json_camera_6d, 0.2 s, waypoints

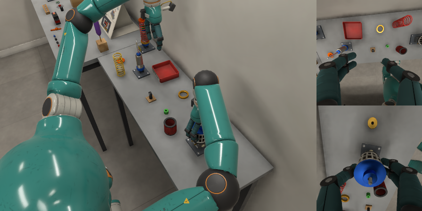R 151 90 897, 7 66 75, -75 53 -40, 51, tips 0 -34 145, 12 34 147, -12 34 147. L -10 -245 957, 7 66 75, 34 69 -64, 60, tips 0 39 146, 12 -38 147, -12 -38 147. Base. Camera 826, -7 -66 -75
{"right": {"position": [0.151, 0.090, 0.897], "rotation": [0.661, 0.531, -0.531, -0.748, 0.527, -0.403], "gripper": 0.051, "thumb": [0.000, -0.034, 0.145], "index": [0.012, 0.034, 0.147], "middle": [-0.012, 0.034, 0.147]}, "left": {"position": [-0.010, -0.245, 0.957], "rotation": [0.938, -0.297, 0.181, 0.342, 0.688, -0.640], "gripper": 0.060, "thumb": [0.000, 0.039, 0.146], "index": [0.012, -0.038, 0.147], "middle": [-0.012, -0.038, 0.147]}, "base": [0.000, 0.000, 0.000]}

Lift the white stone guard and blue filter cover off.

{"right": {"position": [0.149, 0.077, 0.882], "rotation": [0.661, 0.531, -0.531, -0.748, 0.527, -0.403], "gripper": 0.036, "thumb": [0.000, -0.018, 0.142], "index": [0.012, 0.021, 0.144], "middle": [-0.012, 0.021, 0.145]}, "left": {"position": [0.000, -0.217, 0.944], "rotation": [0.938, -0.297, 0.181, 0.342, 0.688, -0.640], "gripper": 0.061, "thumb": [0.000, 0.040, 0.146], "index": [0.012, -0.038, 0.147], "middle": [-0.012, -0.038, 0.147]}, "base": [0.000, 0.000, 0.000]}
